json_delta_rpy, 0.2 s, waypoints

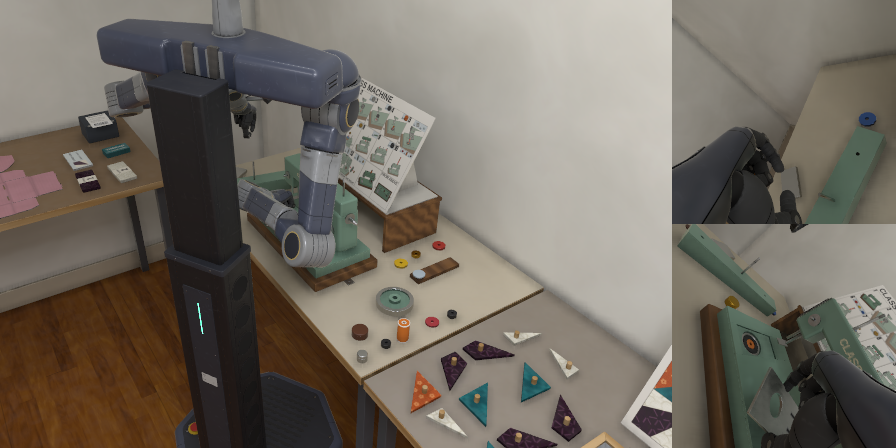R 253 31 889, 30 -23 -93, 93 29 23, 34, tips 15 13 125, 14 80 125, 7 45 63, -10 43 56, -22 42 51. L 502 302 991, 0 0 -100, -94 -34 0, 12, tips 17 -28 106, 18 -66 108, 6 -44 74, -10 -40 66, -22 -39 59. Base. Camera -1010 -775 1879, 74 37 -56, 46 -89 1

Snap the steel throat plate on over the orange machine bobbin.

{"right": {"position": {"x": 14.4, "y": 21.0, "z": -2.0}, "rotation": {"roll": -2.3, "pitch": 1.6, "yaw": 8.5}, "grip": 0.20, "thumb": {"thumb_x": 1.1, "thumb_y": 27.3, "thumb_z": -5.3}, "index": {"index_x": 3.1, "index_y": -26.4, "index_z": -5.7}, "middle": {"middle_x": 0.0, "middle_y": 0.0, "middle_z": -0.1}, "ring": {"ring_x": 0.2, "ring_y": -0.5, "ring_z": 0.2}, "little": {"little_x": 0.4, "little_y": 0.0, "little_z": -0.1}}, "left": {"position": {"x": -0.1, "y": -0.2, "z": 0.1}, "rotation": {"roll": 0.0, "pitch": -0.1, "yaw": 0.0}, "thumb": {"thumb_x": 0.0, "thumb_y": 0.2, "thumb_z": 0.1}, "index": {"index_x": 0.0, "index_y": -0.1, "index_z": 0.1}, "middle": {"middle_x": 0.0, "middle_y": 0.0, "middle_z": 0.1}, "ring": {"ring_x": 0.0, "ring_y": 0.0, "ring_z": 0.1}, "little": {"little_x": 0.3, "little_y": -0.2, "little_z": -0.3}}}
